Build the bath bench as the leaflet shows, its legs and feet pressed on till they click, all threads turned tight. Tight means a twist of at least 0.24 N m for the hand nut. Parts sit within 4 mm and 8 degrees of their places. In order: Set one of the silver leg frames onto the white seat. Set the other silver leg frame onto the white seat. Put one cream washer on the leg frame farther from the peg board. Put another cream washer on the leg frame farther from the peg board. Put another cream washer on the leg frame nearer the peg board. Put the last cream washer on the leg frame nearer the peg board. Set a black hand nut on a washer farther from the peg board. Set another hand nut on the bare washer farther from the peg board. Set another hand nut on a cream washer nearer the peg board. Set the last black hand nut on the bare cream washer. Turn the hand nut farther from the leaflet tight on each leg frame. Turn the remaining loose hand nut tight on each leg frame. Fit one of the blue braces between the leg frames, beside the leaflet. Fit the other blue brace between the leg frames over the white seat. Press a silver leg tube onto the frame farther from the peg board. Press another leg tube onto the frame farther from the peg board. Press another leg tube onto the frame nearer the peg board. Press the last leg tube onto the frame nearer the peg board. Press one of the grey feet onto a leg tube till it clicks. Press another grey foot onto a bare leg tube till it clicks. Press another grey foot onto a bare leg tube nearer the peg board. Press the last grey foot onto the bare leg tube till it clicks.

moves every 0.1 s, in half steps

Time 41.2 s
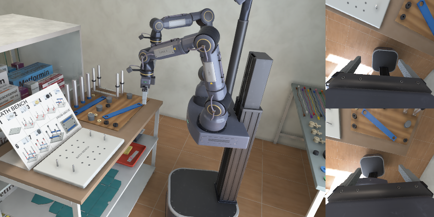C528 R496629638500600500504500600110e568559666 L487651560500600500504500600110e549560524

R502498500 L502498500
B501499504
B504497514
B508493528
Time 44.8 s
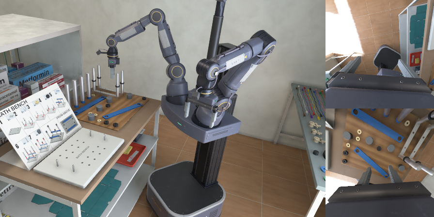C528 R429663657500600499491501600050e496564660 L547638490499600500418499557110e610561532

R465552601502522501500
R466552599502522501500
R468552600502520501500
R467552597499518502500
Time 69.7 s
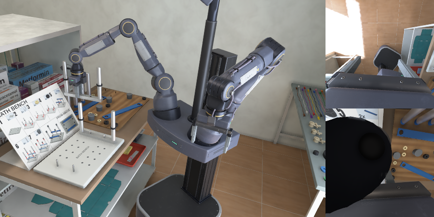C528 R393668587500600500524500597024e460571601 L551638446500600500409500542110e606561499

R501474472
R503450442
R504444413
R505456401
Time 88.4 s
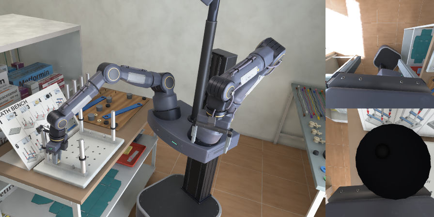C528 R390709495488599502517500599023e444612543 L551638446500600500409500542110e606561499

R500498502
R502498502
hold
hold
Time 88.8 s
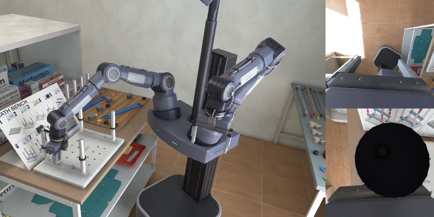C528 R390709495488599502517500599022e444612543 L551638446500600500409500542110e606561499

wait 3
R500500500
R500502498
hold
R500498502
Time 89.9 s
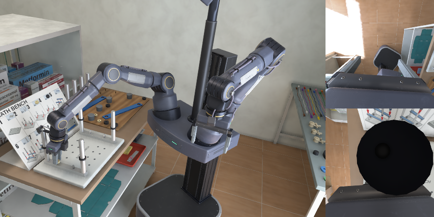C528 R390709495488599502517500599022e444612543 L551638446500600500409500542110e606561499

R502500502
R502504502
R502506502
R500508500
hold
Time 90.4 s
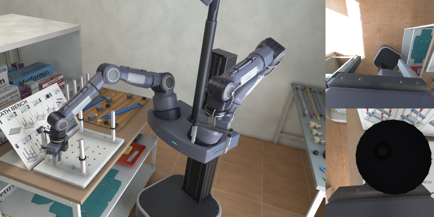C528 R390710494488599502517500599022e444613542 L551638446500600500409500542110e606561499

R502502502
hold
hold
R502500502500500500520
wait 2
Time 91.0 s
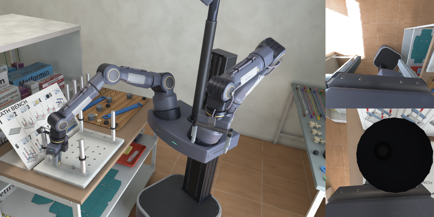C528 R390711494487599502517500599022e444613542 L551638446500600500409500542110e606561499

hold
hold
hold
R500490502
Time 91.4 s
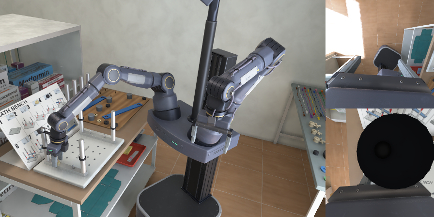C528 R390711494487599502517500599042e444613542 L551638446500600500409500542110e606561499

R500466502
R505450512
R520454540500504500500
R537468571500508498500
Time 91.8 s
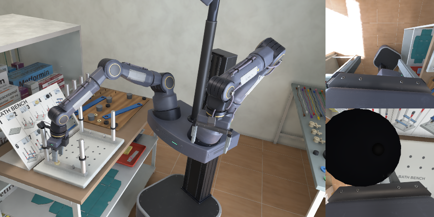C528 R391704498487599502518500598042e445605545 L551638446500600500409500542110e606561499

R546476592500512498500
R551480600500514498500
R552482604500516498500
R549484602498516498500
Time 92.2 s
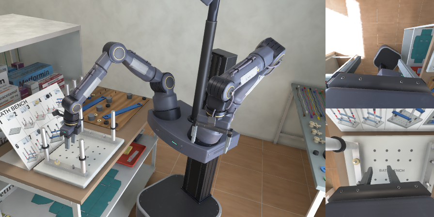C528 R401699517489599502527501596042e450589557 L551638446500600500409500542110e606561499

R550484606498516498500
R550486606500518498500
R546488606500520496500
R544488606500520496500
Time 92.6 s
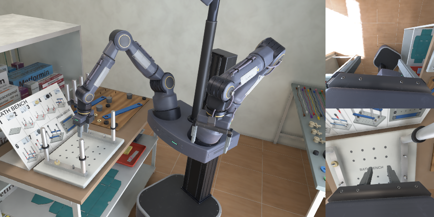C528 R411696539490599502539502592042e455577569 L551638446500600500409500542110e606561499

R540488609500522496500
R536490609498524498500
R530494612498526498500
R524496612498528496500
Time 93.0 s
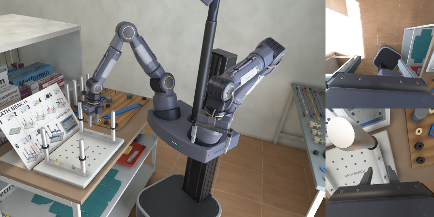C528 R419695562492600502554502584042e460570582 L551638446500600500409500542110e606561499

R512498611498530496500
R502502614498534496500
R488506614498536496500e495506557
R476510609498536496500e485514552
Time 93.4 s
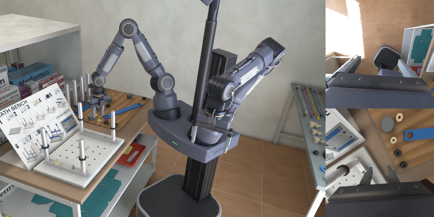C528 R419695584495600502572502569042e461569594 L551638446500600500409500542110e606561499

R464514608498536496500
R459518600498534496500
R456524596500532496500
R464526586500528498500
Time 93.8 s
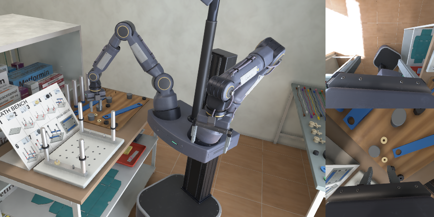C528 R411699606499600501587501549042e455575602 L551638446500600500409500542110e606561499

R474526573498522500500
R483522560498516500500
R492520547500510500500
R497518536500508500500
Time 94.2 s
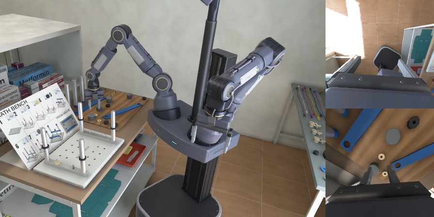C528 R407704619500600500593500538042e450581607 L551638446500600500409500542110e606561499

R501516528500506500500
R502512522
R501506512
hold
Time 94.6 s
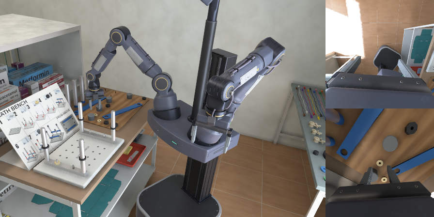C528 R406707623500600500594500535042e448584610 L551638446500600500409500542110e606561499

hold
R502522500
R502546502
R502560504
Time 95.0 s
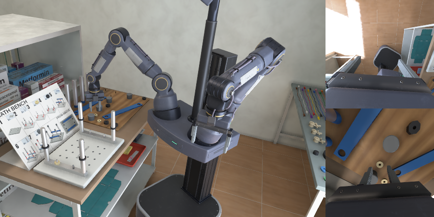C528 R406712623500600500594500535042e446587610 L551638446500600500409500542110e606561499

R502552504
R500530502
hold
hold
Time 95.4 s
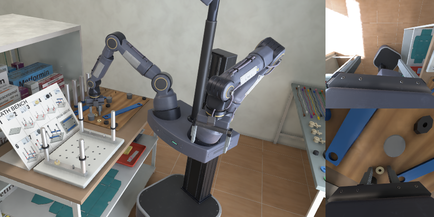C528 R406719624500600500594500535042e442592611 L551638446500600500409500542110e606561499

hold
R502498500500500500460
R502498500500500500460
R502498502500500500460
hold
R502498500500502500468
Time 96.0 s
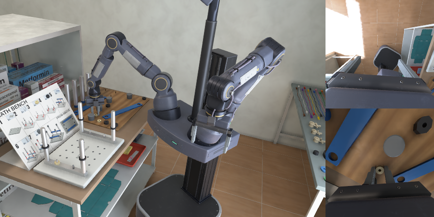C528 R406719624500600500594500535024e442592611 L551638446500600500409500542110e606561499

hold
R502492500500500500500
R502480502
R520464500500498500500
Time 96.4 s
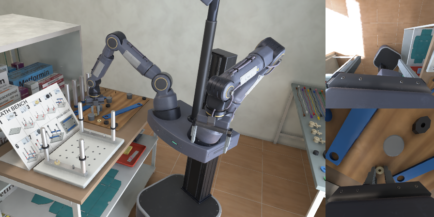C528 R406718624500600500594500535023e443591611 L551638446500600500409500542110e606561499

R550454496500496500500
R572448479500490500500
R582446456500482500500
R572450431500474500500
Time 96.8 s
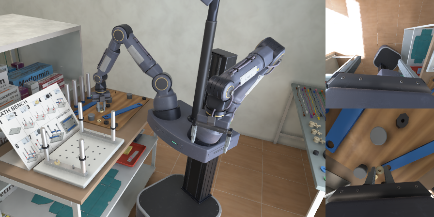C528 R419708620500600500591500541023e453579609 L551638446500600500409500542110e606561499

R552456411500470500500
R531464397500468500500
R514470388500466498500e522476460
R502476387500468498500
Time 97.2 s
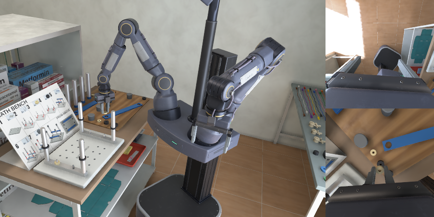C528 R426700599500600500579500561023e460571601 L551638446500600500409500542110e606561499

R494482388500470500500
R490486384500470500500
R483488383498468500500
R481490383498470500500
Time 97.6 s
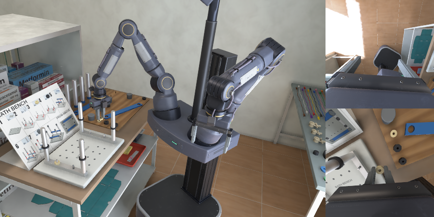C528 R424697575500600501564500577023e460570591 L551638446500600500409500542110e606562499

R480492385498472500500
R478494386500472500500
R478496388500472500500
R478498390500472500500
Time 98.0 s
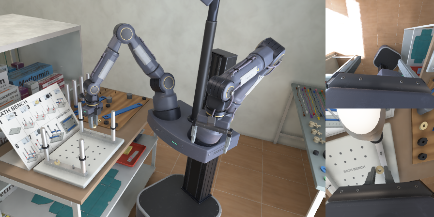C528 R419696552500600501547499588023e456574579 L551638446500600500409500542110e606562499

R478498388498472500500
R478500388498474500500
R478502386498474500500
R480502387500472502500
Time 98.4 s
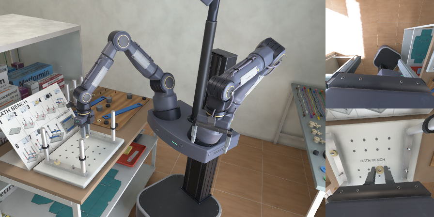C528 R415696531500600500531500595023e452581566 L551638446500600500409500542110e606562499

R482504387500472502500
R486506387498470500500
R488508389498468500500
R492508392498466500500
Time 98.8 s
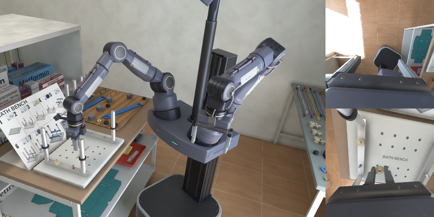C528 R411697504500600500507500600023e450591553 L551638446500600500409500542110e606562499

R498510406500464502500
R502512430500462502500
R504512453500460500500
R502512478498470500500e487526493
